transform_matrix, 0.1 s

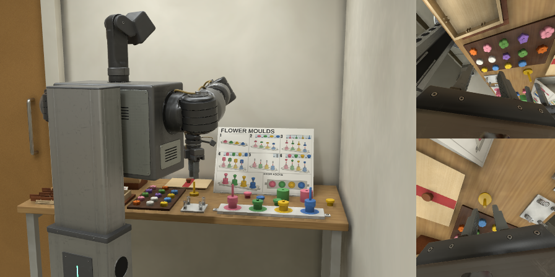R 578 21 88, 0 0 -100, -59 -81 0, 31. L 408 192 144, -14 -42 -90, 95 -31 0, 54. Base. Camera -1122 -853 574, 89 42 -17, 43 -90 -1
right matrix: 0.808 -0.589 0.001 0.578 -0.589 -0.808 -0.003 0.021 0.003 0.002 -1.000 0.088; gripper: 0.031
left matrix: 0.273 0.952 -0.137 0.408 0.857 -0.306 -0.415 0.192 -0.437 -0.004 -0.899 0.144; gripper: 0.054
base: 0.000 0.000 0.000

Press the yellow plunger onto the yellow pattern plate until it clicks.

right matrix: 0.808 -0.589 0.002 0.578 -0.589 -0.808 -0.001 0.021 0.003 0.000 -1.000 0.088
left matrix: 0.273 0.952 -0.138 0.408 0.857 -0.305 -0.415 0.192 -0.437 -0.005 -0.899 0.144
base: 0.000 0.000 0.001
